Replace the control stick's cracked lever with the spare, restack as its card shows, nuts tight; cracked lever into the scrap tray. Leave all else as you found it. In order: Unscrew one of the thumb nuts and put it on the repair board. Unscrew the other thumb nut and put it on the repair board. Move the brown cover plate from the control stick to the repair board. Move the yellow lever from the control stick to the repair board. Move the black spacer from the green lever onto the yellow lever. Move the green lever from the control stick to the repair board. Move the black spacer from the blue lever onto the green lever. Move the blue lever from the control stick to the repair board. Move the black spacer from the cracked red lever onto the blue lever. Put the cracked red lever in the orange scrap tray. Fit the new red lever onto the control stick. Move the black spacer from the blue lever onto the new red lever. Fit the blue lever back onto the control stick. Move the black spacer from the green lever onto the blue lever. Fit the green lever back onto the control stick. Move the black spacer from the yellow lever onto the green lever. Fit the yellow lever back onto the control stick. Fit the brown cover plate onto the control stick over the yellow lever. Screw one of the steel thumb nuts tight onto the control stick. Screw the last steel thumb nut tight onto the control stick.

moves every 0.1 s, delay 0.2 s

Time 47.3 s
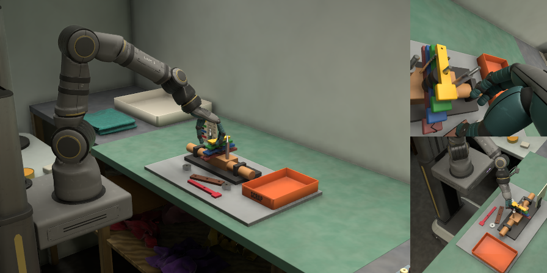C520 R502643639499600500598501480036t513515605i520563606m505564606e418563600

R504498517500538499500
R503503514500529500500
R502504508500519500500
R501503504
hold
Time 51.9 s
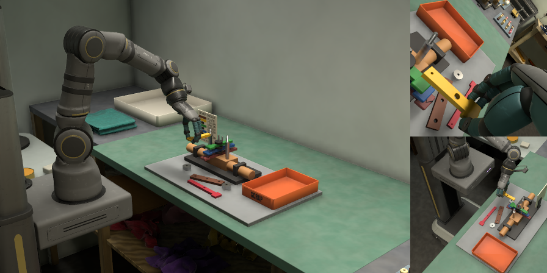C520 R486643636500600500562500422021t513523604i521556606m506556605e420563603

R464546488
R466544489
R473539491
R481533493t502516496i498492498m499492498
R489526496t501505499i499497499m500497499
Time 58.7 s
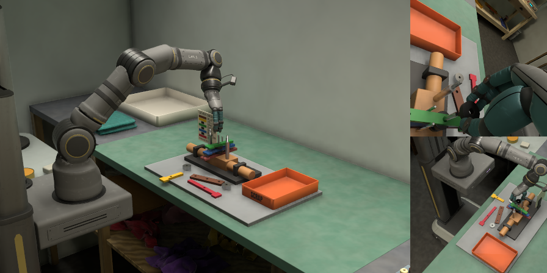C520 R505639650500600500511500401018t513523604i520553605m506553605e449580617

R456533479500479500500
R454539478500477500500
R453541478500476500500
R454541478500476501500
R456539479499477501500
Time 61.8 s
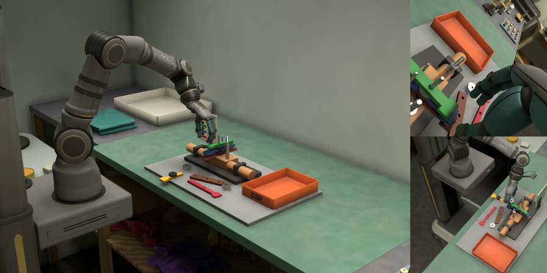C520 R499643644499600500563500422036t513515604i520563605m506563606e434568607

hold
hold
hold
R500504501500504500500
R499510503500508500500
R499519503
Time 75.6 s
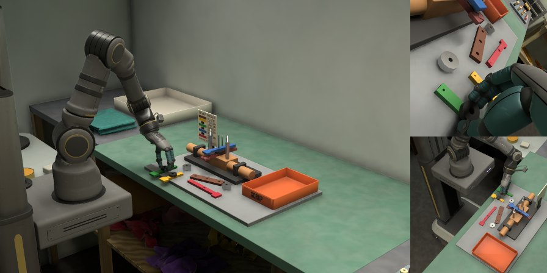C520 R465670648500600500567500426029t513518605i520560605m505559606e432568611

hold
R501494500
R503488500t500505500i500497500m500496500
R510481500t500504500i500499500m500498499
R520477500t500508499i499496500m500496499
R532474500500501500500t500501500i500499500m500499500
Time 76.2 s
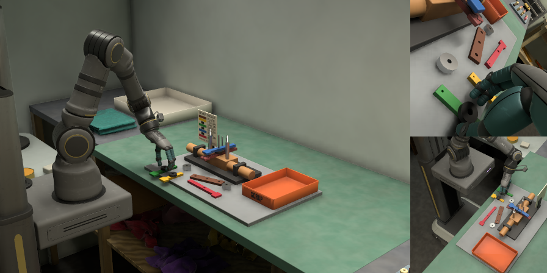C520 R466667648500600500567500426031t513518605i520562605m505561606e430567610

R542470500500502500500t500505499i500497499m500497499
R548468500t500499500i500498500m500498500
R551466500500502500500t500503500i500498500
R553466500500502500500t501508498i499496499m500497499
R552466499500502500500t500499500i500499500m500500501
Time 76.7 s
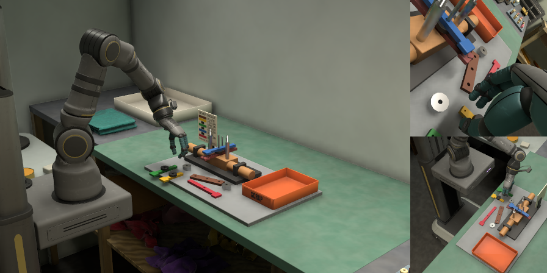C520 R481656648500600500566500425023t513522604i520558605m505558605e431567608

R548470499500502500500m500501500
R542473499
R532480500500501499500i500501500
R523485500500501499500
hold
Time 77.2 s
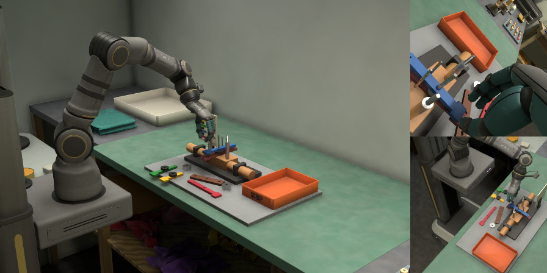C520 R500643648499600500564500423023t513522604i520557605m505558605e437570608

R506496499
hold
hold
hold
hold
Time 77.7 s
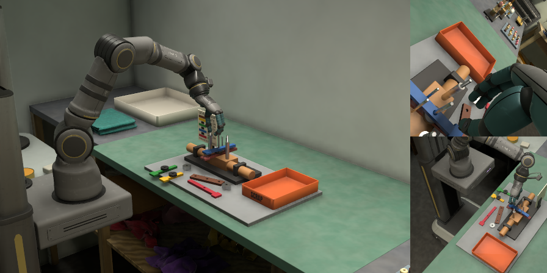C520 R505640648500600500563500422023t513522604i520558605m505558605e439570608

hold
R500500501
hold
R500500501
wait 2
R500504501500504500500
R500508501500507500500
R500516502500507500500e512508503
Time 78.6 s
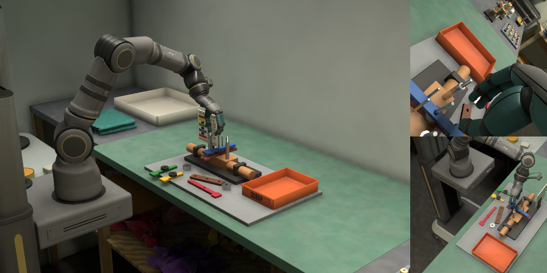C520 R505640648500600500562500422023t513522604i520558605m505558605e439570609

R500523501
R500529500
R500531500
R500528499
R501522500t500502500i500498500m500498500
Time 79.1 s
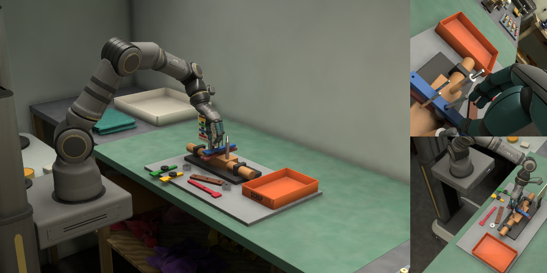C520 R505648649500600500557500418023t513522604i520558605m505558605e443573610

Rt500504500i500496500m500496500
hold
Rt500503500i500496500m500496500
Rt500503500i500496500m500496500
Rt500503500i500496500m500496500
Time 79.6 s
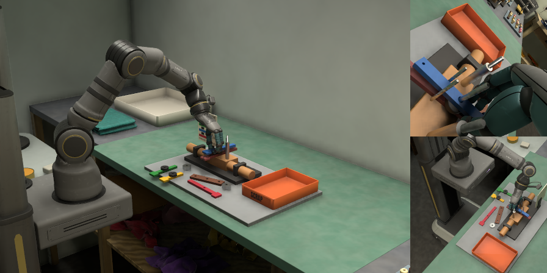C520 R505655649500600500557500418016t513526604i520554605m505554605e445575611

Rt500503500i500496500m500496500
Rt500502500i500499500m500499500
Rt501509497i499496498m500496498
R500500500t502517494i498492497m500493496
Rt502519493i498491497m499492496
Ri499490497m499491496
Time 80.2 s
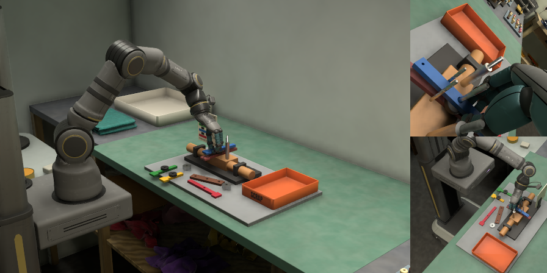C520 R505655649500600500557500418010t513528604i520551605m505551605e445575611

hold
R501499499500498500500
R501498499500494500500
R501493498500493500500
R501487499
R500480499
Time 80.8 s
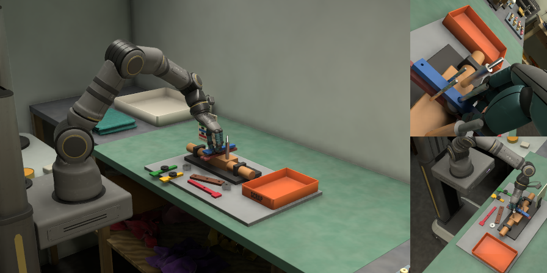C520 R505655648500600500560500420009t513529604i520550605m505550605e445575611

R500475500500499500500
R500473500
R500472500
R501473500
R501475500
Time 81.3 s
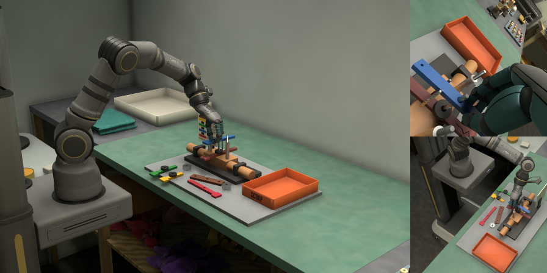C520 R505646648500600500563500422009t513529604i520550605m505550604e441572609

R501481500
hold
R500495499
hold
hold
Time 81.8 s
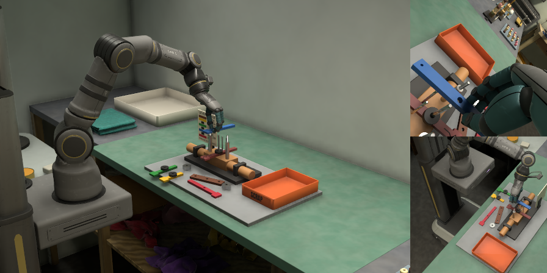C520 R505638648500600500563500422009t513529604i520550605m505550604e438570608

hold
R494499502
R487498505
R474496510
R463495514
R451496518e482492499
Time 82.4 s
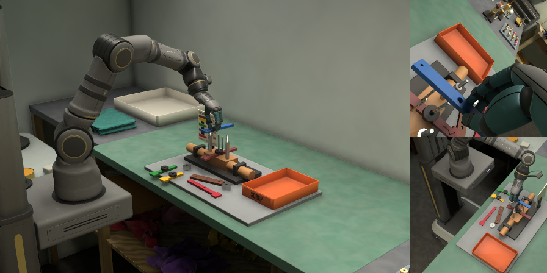C520 R503637649500600500563500422009t513529604i520550605m505550604e437570608

R443499520
R442510520
R446523519
R455539516
R464550513500501501500
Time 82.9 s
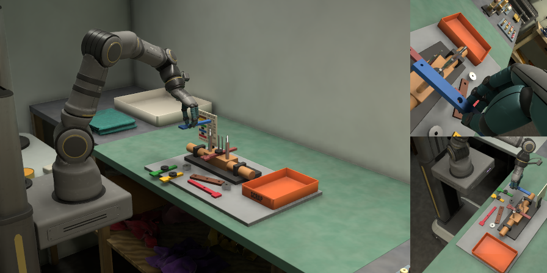C520 R483637656501600500563500422009t513529604i520550605m505550604e430567608

R471557510
R476558509
R481553506
R486544504t501514495i498493497m500494498
R492533502t500505498i499497499m500498499e515513513
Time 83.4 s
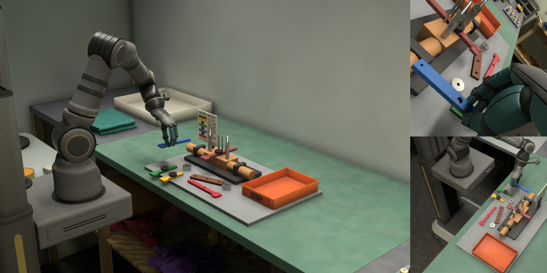C520 R467659662500600500562500422009t513529604i520550605m505550604e436571617

R496523501t500499500i500501500m500501500
R499513500t500499500i501501500
Rt500499500i500502500m500502500
Rt500498500i500502500m500502500
Rt500495500i500506500m500505500
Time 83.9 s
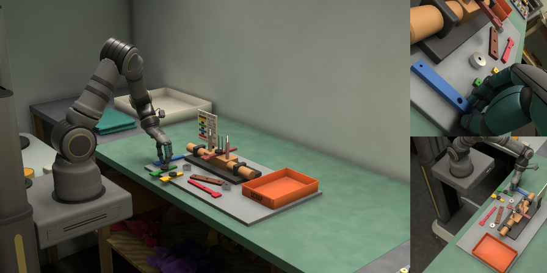C520 R464671663500600500562500422013t513527604i520552605m505552605e440575621

Rt500494500
Rt500494500i500504500
Rt500495500
Rt500498500
R501496500t500501500
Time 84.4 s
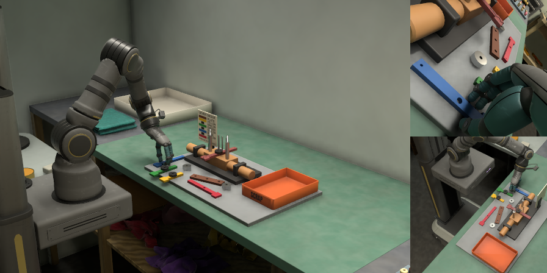C520 R464671663500600500562500422023t513521604i520557605m505557605e440575621

R502490500
R506483498500502500500t500496500i500505500m500506500
R514478494500505500500t500496500
R525473489500509500500
R535469485500513500500
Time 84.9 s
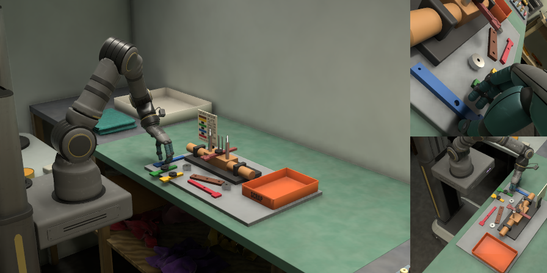C520 R464669663500600500562500422026t513520604i520559605m505558605e439574620

R543466482500517500500
R547463481500518500500
R549462480500519500500
R549461479500519500500e513505492
R549462479500519500500
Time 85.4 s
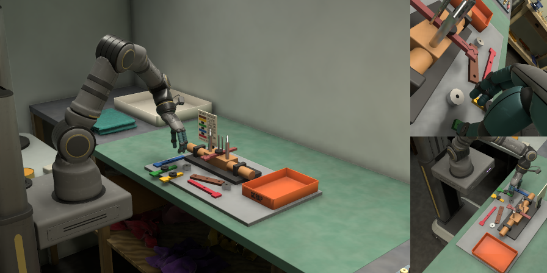C520 R478656657500600500546500411034t513517604i520562605m505563605e438572615

R548464481500519500500
R545472487499518500500
R542483495499517500500
R535493503500514500500
R527501507500510499500
